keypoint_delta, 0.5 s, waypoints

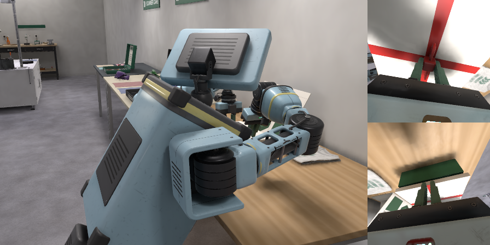R 263 433 1345, -14 91 40, -95 -1 -31, 10. L 201 466 1536, 3 99 -10, 94 0 33, 27. Base. Camera 1404, 0 27 96, 100 1 0

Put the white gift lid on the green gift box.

R500501506505499502496499500 L500506499474500492524500509 B500500500
